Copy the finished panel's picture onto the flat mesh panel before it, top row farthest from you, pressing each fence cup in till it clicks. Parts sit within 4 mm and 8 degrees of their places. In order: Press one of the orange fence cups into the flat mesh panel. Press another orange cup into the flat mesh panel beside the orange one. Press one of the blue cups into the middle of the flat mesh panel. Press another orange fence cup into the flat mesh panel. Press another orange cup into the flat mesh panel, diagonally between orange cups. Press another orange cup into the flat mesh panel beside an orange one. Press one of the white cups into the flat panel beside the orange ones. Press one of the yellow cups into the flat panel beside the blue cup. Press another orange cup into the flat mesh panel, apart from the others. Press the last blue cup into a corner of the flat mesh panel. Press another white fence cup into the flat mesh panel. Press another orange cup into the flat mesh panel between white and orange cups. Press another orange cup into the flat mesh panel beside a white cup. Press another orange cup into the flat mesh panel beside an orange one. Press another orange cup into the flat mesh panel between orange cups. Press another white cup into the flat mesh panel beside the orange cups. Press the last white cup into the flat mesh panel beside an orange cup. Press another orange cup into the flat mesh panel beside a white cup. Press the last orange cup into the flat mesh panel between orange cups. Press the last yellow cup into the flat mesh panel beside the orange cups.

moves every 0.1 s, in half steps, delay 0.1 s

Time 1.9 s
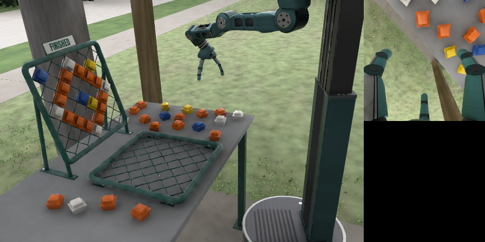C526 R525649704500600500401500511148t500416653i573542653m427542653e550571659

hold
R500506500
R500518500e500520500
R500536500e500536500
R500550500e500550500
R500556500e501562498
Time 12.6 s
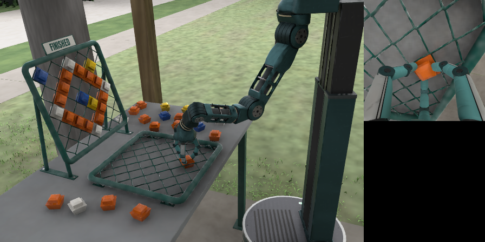C526 R492693553499600499576501435036t500474651i522513651m476514651e563648572

hold
hold
R501496502t500515494i482490491m520489491
Rt500505499i494496498m507496498
R500492500t500499500i501500500m499500500
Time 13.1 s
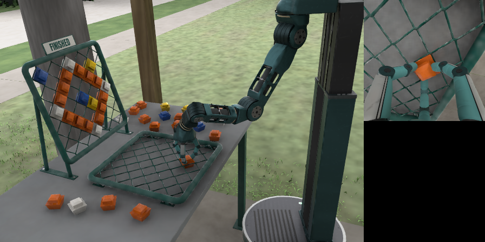C526 R493693553499600500576500435036t500474651i522513651m476514651e563648572

R501484502t500499500i501501500
R501460504t500499499i501501499m499500499
R505442511t500498499i502501499m499501499
R521454534t500494500i506504500m495503500
R539478560t500490501i509505501m492504501
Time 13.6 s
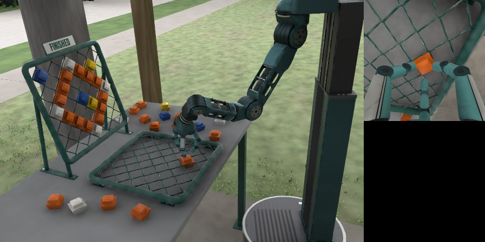C526 R493684554499600500576501435042t500471651i524514651m474515651e562647572

R550494580499502498500i508505502
R554498587t500494501i506503501
R554500587501502498500m498501501
R554502585
R554502587502502499500m499501500
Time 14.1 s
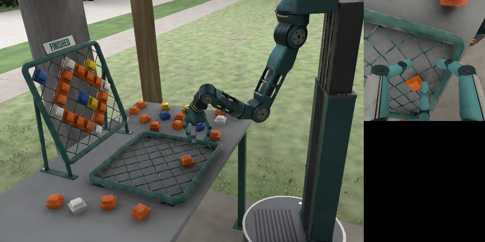C526 R508682577500600500575500434062t500460652i534520652m466520653e575657584

R554500587
R554500587500502500500
R554500585
R552500579501502498500
R546500573501502498500
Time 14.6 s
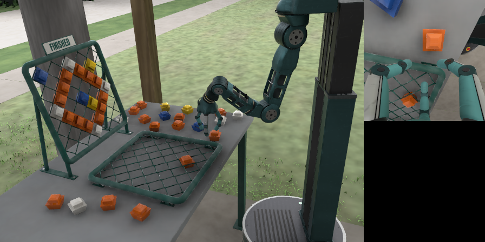C526 R522682599500600500574500432062t500460652i534520652m466520652e589662593

R536504559
R526510543500502500500
R514514523
R504514507
R500510500
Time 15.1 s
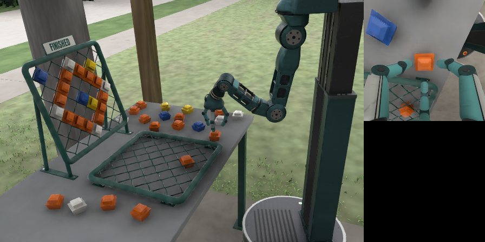C526 R528684609500600500573500432062t500460652i534520652m466520652e596663596

hold
hold
hold
R500522500t500506500i496498500m505497500
R501542502t500511500i491495500m510494500
R501542502t500512500i490494500m510494500
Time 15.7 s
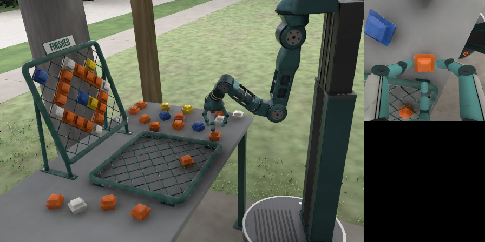C526 R528686609500600500573500431060t500462653i533519652m466519652e597663596

R501528502t500512500i490494500m510494500
Rt500505500i495497500m504497500
R500506500t500499500i501501500
Rt500509497i489494496m510494496
R500502500t500517493i479488490m520489490
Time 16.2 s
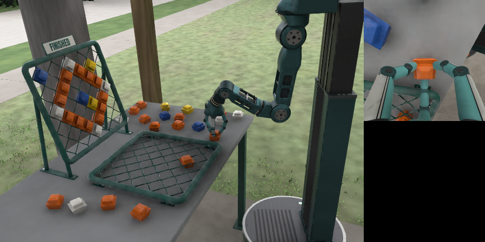C526 R528692609500600500573500432039t500473653i526515652m477513652e600664596

R500478500t500524489i472484485m526485485
R500452500
R498434499t500516493i480488490m517490491
R495434491500498500500i480488491m516491492
R485450473500494500500i480488491
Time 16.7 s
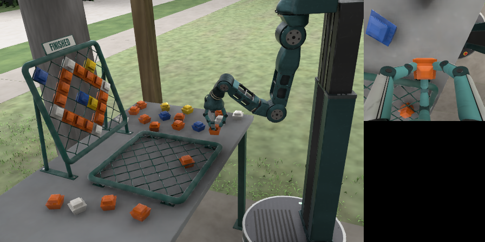C526 R527681609500600500573500432036t500474652i524514652m479512652e593663596

R473472453500490500500i480488491
R460488434499484498500
R451496418499482498500
R447500411500480500500
R447502411500480500500
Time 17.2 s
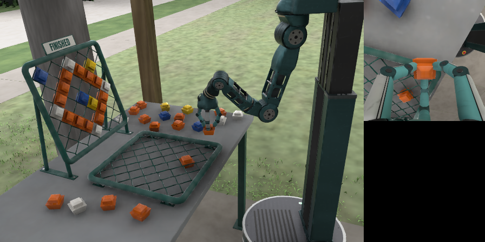C526 R519677594501600500581500441036t500474652i525514652m479512652e585661592

R447500411500480500500t500517493i479487490m518490491
R447500411498480501500t500519492i477485488m520489490
R447500411499480502500t500521490i474484485m523487487
R447500411498480501500t500522490i473483485m524487487
R447500411498480501500i473483485
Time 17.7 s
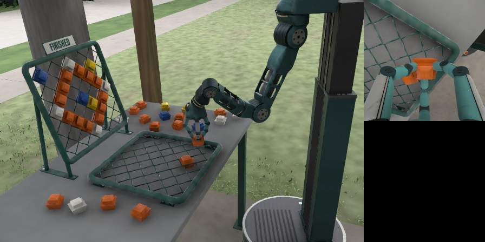C526 R503677568501600501591500458035t500474652i524514652m479512652e571655581

R448500413498480501500i474483485
R448500413499480502500i474483485
R448498413499480502500i474483485
R451498416498482501500i474483485m524487487
R455500423500484500500i474483485m524487487
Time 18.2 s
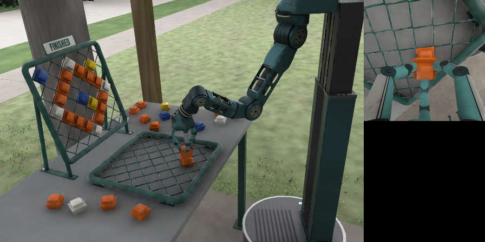C526 R491677547501600500596500473035t500474652i524514652m479512652e562647572

R465504439501486502500i474483485m524487487
R476510457499490502500i474483485m524487487
R486514479i474483485m524487487
R495516495t500516493i481486490m517491492
R501512502i481487490m516492492
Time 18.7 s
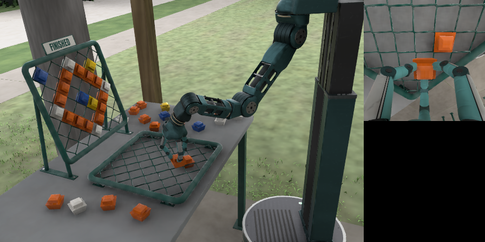C526 R484680535500600500598500482035t500474652i524514652m479512652e556640565

Ri481486490
Ri481486490m516492492
R500500500i481486490m516492492
R500504500i481486490m516492492
R499522498500498500500i481486490m516492492
R501540498i481486490m516492492
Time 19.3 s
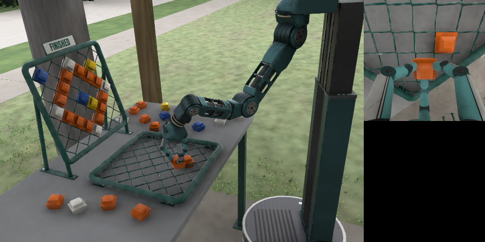C526 R484683535500600500598500482036t500474652i524514652m479512652e557641565

R502550499i482486490m516492492
R500548500i482486490m516492492
R500548500i482486490m516492492
R500546500i482486490m516492492
R502538501t500515494i481489492m517490492
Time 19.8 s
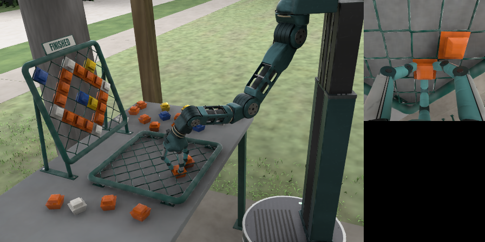C526 R484692535500600500598500483036t500475652i525514651m479512651e558642566

R502540501t500517493i478487490m520489490
R500520500t500519492i476486489m522487489
R500498500t500521490i473485487m525486486
R501494502
R501494502
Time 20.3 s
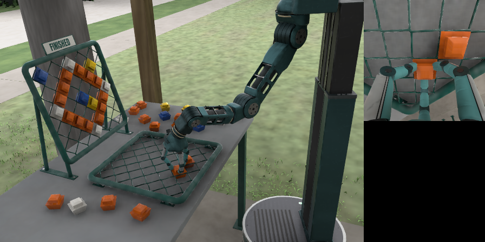C526 R484693535500600500598500482035t500475652i525514651m479512651e558642566

hold
hold
R501496502t500511496i486492494m513493494
R501498502t500501500i499500500m501500500
R501494502t500499500i501500500m499500500
R501484502t500499500i501501500m499501500
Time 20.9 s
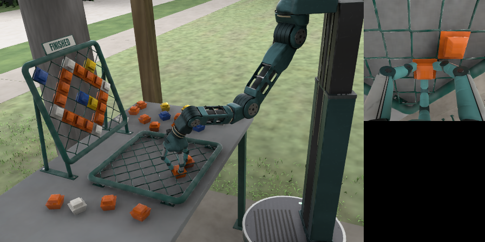C526 R484692535500600500598500483038t500473652i526515652m478513652e558642566

R502462506500502500500t500499499i501501499m499501499
R504444514500506500500t500498499i502501499m499501499
R511454541500514500500t500491500i507504500m492505500
R517476572500524500500t500490501i508505501m490506501
R523494595499530498500t500492501i506503501m491505501
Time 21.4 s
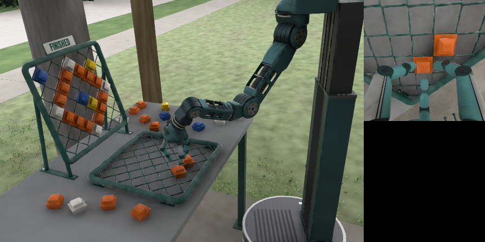C526 R485683539499600500598501478045t500469652i528516651m475515651e558642567

R523498603499534498500
R524500605502536499500t500498500
R526500605502536499500
R525500603502534499500
R526500605502534499500
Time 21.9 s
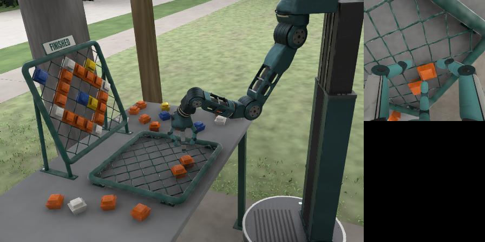C526 R492682567500600500585500447062t500460653i534520652m466520652e565651581

R524500605499534498500
R524500605499536498500
R524500605502536499500
R525500603502534499500
R526500605502534499500
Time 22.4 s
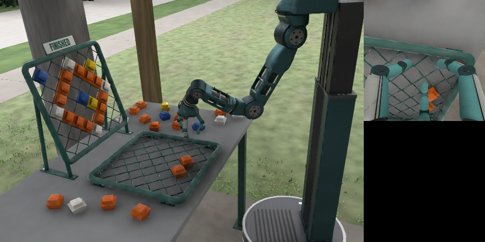C526 R498682592500600499567500425062t500460653i534520652m466520652e568654589

R526500605502534499500
R524500605502536499500
R523500603500536500500
R524500597500532500500
R522500589502530499500
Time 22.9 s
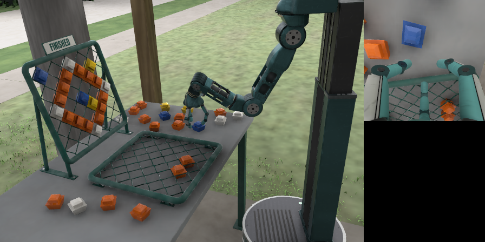C526 R505682622500600499537500407062t500460653i534520652m466520652e570655600

R517504570502524499500
R511508551502516499500
R505512526502508499500
R503514510
R500510500
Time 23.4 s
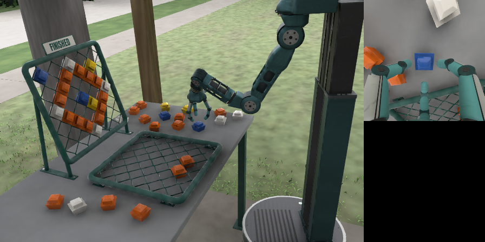C526 R508684636500600500522500403062t500460653i534520652m466520652e570655604

R499504498500500500500
hold
hold
R499522498t500503500i498499500m502499500
R499542498500502500500t500509500i493496500m507496500
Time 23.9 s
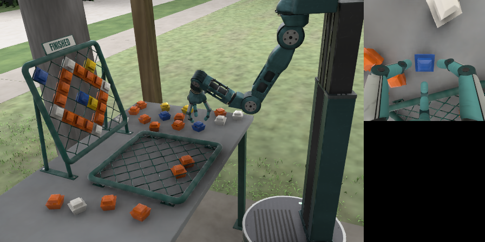C526 R508686636500600500522500402061t500461653i534519652m466519652e571655604

R501544498t500512500i490494500m510494500
R500528500t500512500i490494500m510494500
R500514500t500505500i491495500m509495500
Rt500500499i501500500m504498500
Rt500502499i499499499
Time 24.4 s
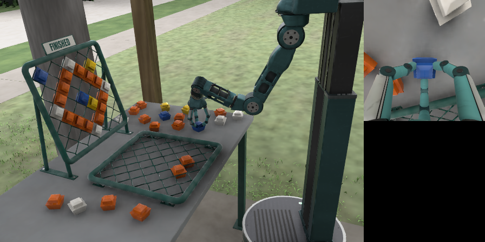C526 R508692636500600500521500402038t500472653i525514653m478513652e573656604

R500502500t500511496i490494496m508495496
R500478500t500519493i479488491m518490491
R500452500t500524490i472484485m524486486
R498432499t500517493i479488490m516490491
R495434491500496500500i481488491m515491493
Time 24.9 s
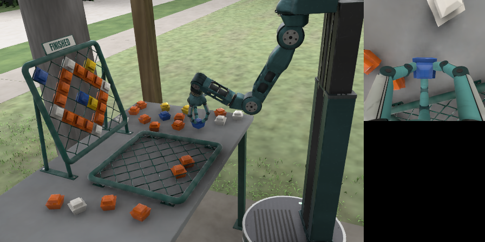C526 R508686636500600500521500402034t500474652i524514652m481511651e571656604

R485450475500488500500i481488491m514492493
R474472457499482498500i481488491
R463488438499474498500
R455496423500466500500
R451500416498462501500i481487491
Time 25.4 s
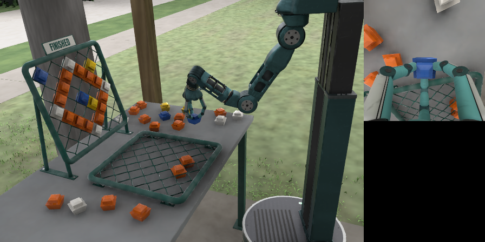C526 R501677623500600500539500408034t500474652i524514652m481511651e564652600

R450500414498464501500i481487491
R451500416500464500500t500517493i480487490m516491492
R451500416500464500500i481487491m515491493
R449500416499464502500i481487491
R451500416499464502500i481487491
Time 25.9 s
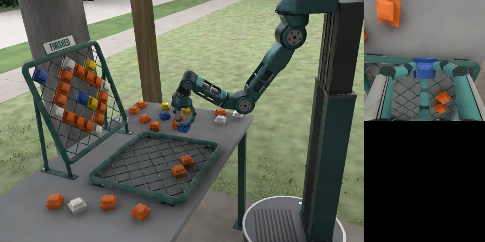C526 R489677603501600500565500424034t500474652i524514652m481511651e560650593

R451500416498464501500t500518493i479485489m517490491
R451500416500464500500t500521491i476484487m520488489
R451500416500464500500t500523490i474482485m522487487
R451500418499464502500i474482485
R451498416499464502500i474482485
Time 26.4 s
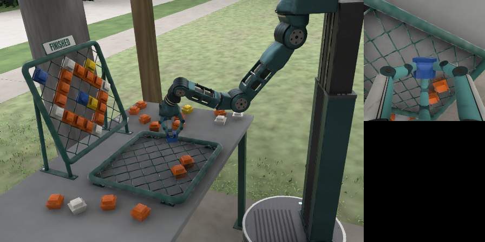C526 R476678581501600501586500449034t500474652i524514652m481511651e552643585

R451500418498464501500i474482485
R452498422498466501500i474482485
R458500428499470502500i474482485
R466504443499476502500i474482485
R477510461500482500500i474482485
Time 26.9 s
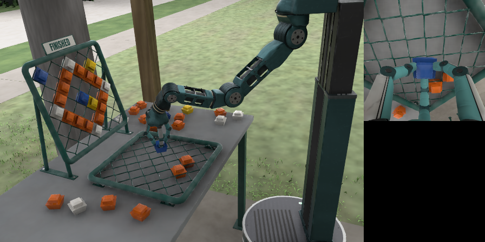C526 R463678560500600500598500478034t500474652i524514652m481511651e543631575

R489516480500490500500i474482485
R496518493t500520491i477483487m519489489
R498512501t500516494i482485491m514492493
Ri482485491
R501500502i482485491
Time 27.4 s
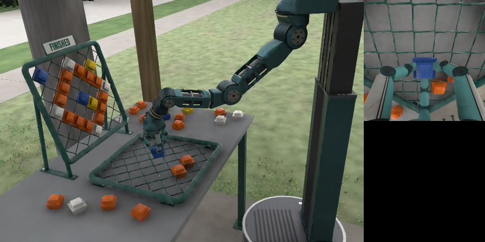C526 R462681557500600500598500483034t500474652i524514652m481511651e541629574

Rt501517493i482485491
R501504502i482485490
R501520498t501517493i482485490
R501540496t501517493i482485490
R500550494t501517493i482484490
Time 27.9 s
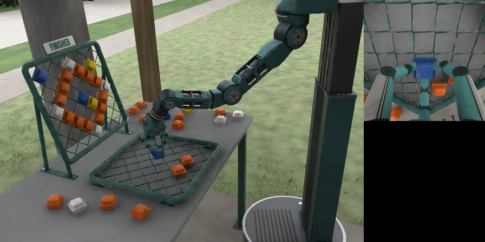C526 R462685557500600500598500482034t500474652i524514652m481511651e542630574

R499550498t501517493i482484490
R500550500t501517493i482484490
R500548500t501517493i482484490
R502542499m517490491
R501542502499498498500t500519492i476486489m520489489
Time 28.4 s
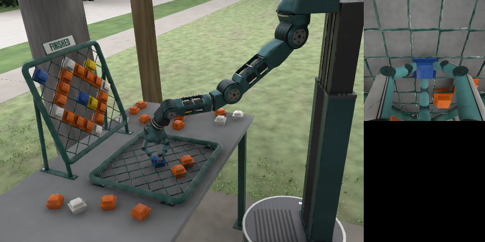C526 R462693556499600501598501482034t500474652i524514651m481511651e541628573

R501522502t500521491i474485487m522487487
R501500502t500522490i473484486m523487486
R501494502499500496500
hold
hold
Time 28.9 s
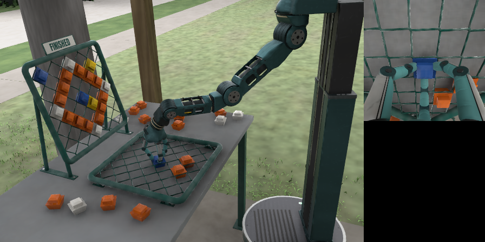C526 R462693556500600501598500482034t500474652i524514652m481511651e542630574

R501496502t500517493i479488490m518490490
R500498500t500506498i493496497m506496497
R501494502t500499500i501500500m499500500
R501484502t500499500
R500462506t500499500i501501500m499501500
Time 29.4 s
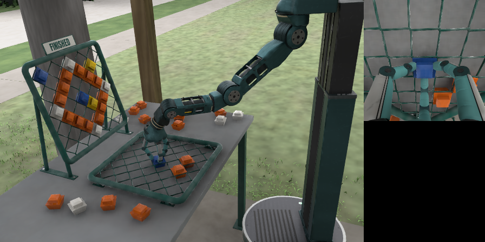C526 R462692556500600500598500483038t500472653i526515652m479512652e542630574

R502442514500502500500t500499500i502501500m498501500
R511454541500506500500t500495500i505503500m493504500
R519476570500510500500t500489500i510506500m488507501
R522494591499514498500i507504501m489506501
R522498600499516498500
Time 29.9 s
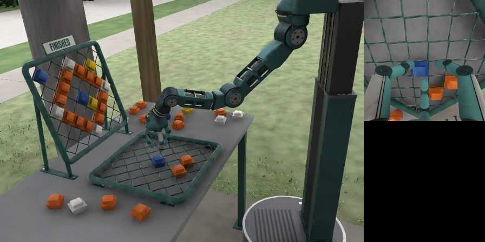C526 R464682566499600500597501478054t500464653i532519652m471517652e544634578

R523500602500516500500t500498500
R523502602502514499500t500499500m498501500
R523502602502514499500
R523500602499516498500
R523500602500516500500
